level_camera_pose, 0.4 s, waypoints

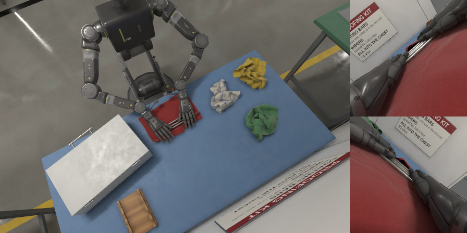R -148 1216 392, 31 89 -32, 61 -45 -65, 29, tips 55 104 74, 27 145 95, 5 153 102, -17 143 99, -41 125 83. L -13 1217 483, 9 89 -44, -21 45 87, 28, tips 56 -104 74, 27 -141 99, 5 -153 102, -18 -144 98, -40 -123 85. Base. Camera 2019, -6 92 38, 100 6 0
R463804348531589468561455435029t500500500i500500500m500500500r500500500l500500500 L497804371509589456479545587028t500500500i500500500m500500500r500500500l500500500 B500500500

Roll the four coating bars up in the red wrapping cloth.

R465805345530590468561456434029t500499501i500499502r500502498l502496503 L498805369509590457479544587028t502501501i500501501m500501501
